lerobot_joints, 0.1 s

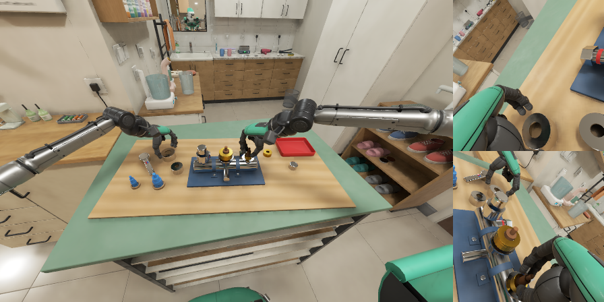R joints 119 67 -122 118 77 -36 24, 500 -179 978, 8 5 -100, 82 56 10, 16, tips 15 30 125, 24 61 126, 6 61 126, -10 40 66, -21 39 59. L joints 75 37 -71 78 72 -55 1, 628 124 922, 0 0 -100, -80 60 0, 62, tips 15 -8 124, 23 -85 125, 7 -85 125, -10 -42 59, -21 -39 53. Torso joints 272. Base. Head -11 36. Camera 127 -17 1333, 73 -16 -67, -19 -98 2
{"right_j1.pos": 119.3, "right_j2.pos": 66.5, "right_j3.pos": -121.9, "right_j4.pos": 117.8, "right_j5.pos": 77.3, "right_j6.pos": -36.5, "right_j7.pos": 23.5, "right_grip.pos": 17, "right_thumb_x.pos": 15.2, "right_thumb_y.pos": 30.0, "right_thumb_z.pos": 124.7, "right_index_x.pos": 23.6, "right_index_y.pos": 61.2, "right_index_z.pos": 125.7, "right_middle_x.pos": 5.8, "right_middle_y.pos": 61.4, "right_middle_z.pos": 125.7, "right_ring_x.pos": -9.7, "right_ring_y.pos": 40.3, "right_ring_z.pos": 65.8, "right_little_x.pos": -21.3, "right_little_y.pos": 38.8, "right_little_z.pos": 59.1, "left_j1.pos": 74.7, "left_j2.pos": 37.2, "left_j3.pos": -70.9, "left_j4.pos": 77.8, "left_j5.pos": 72.0, "left_j6.pos": -55.1, "left_j7.pos": 0.8, "left_grip.pos": 65, "left_thumb_x.pos": 14.9, "left_thumb_y.pos": -8.0, "left_thumb_z.pos": 124.4, "left_index_x.pos": 23.3, "left_index_y.pos": -85.5, "left_index_z.pos": 125.3, "left_middle_x.pos": 6.5, "left_middle_y.pos": -85.3, "left_middle_z.pos": 125.4, "left_ring_x.pos": -10.3, "left_ring_y.pos": -41.6, "left_ring_z.pos": 58.9, "left_little_x.pos": -21.3, "left_little_y.pos": -39.3, "left_little_z.pos": 53.4, "t1.pos": 272.2, "forward.pos": 0.0, "left.pos": 0.0, "turn_left.pos": 0.0, "pan.pos": -11.3, "tilt.pos": 36.4}

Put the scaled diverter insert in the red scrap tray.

{"right_j1.pos": 119.2, "right_j2.pos": 66.4, "right_j3.pos": -121.9, "right_j4.pos": 117.8, "right_j5.pos": 77.2, "right_j6.pos": -36.5, "right_j7.pos": 23.6, "right_grip.pos": 7, "right_thumb_x.pos": 15.2, "right_thumb_y.pos": 35.0, "right_thumb_z.pos": 124.7, "right_index_x.pos": 23.6, "right_index_y.pos": 55.8, "right_index_z.pos": 125.7, "right_middle_x.pos": 5.8, "right_middle_y.pos": 55.9, "right_middle_z.pos": 125.7, "right_ring_x.pos": -9.7, "right_ring_y.pos": 40.3, "right_ring_z.pos": 65.9, "right_little_x.pos": -21.0, "right_little_y.pos": 38.8, "right_little_z.pos": 59.1, "left_j1.pos": 76.2, "left_j2.pos": 41.9, "left_j3.pos": -69.1, "left_j4.pos": 84.3, "left_j5.pos": 73.3, "left_j6.pos": -58.9, "left_j7.pos": 2.6, "left_grip.pos": 66, "left_thumb_x.pos": 15.0, "left_thumb_y.pos": -7.2, "left_thumb_z.pos": 124.4, "left_index_x.pos": 23.3, "left_index_y.pos": -86.0, "left_index_z.pos": 125.3, "left_middle_x.pos": 6.5, "left_middle_y.pos": -86.0, "left_middle_z.pos": 125.5, "left_ring_x.pos": -10.4, "left_ring_y.pos": -40.6, "left_ring_z.pos": 63.5, "left_little_x.pos": -21.5, "left_little_y.pos": -39.1, "left_little_z.pos": 56.6, "t1.pos": 272.2, "forward.pos": 0.0, "left.pos": 0.0, "turn_left.pos": 0.0, "pan.pos": -11.2, "tilt.pos": 36.4}
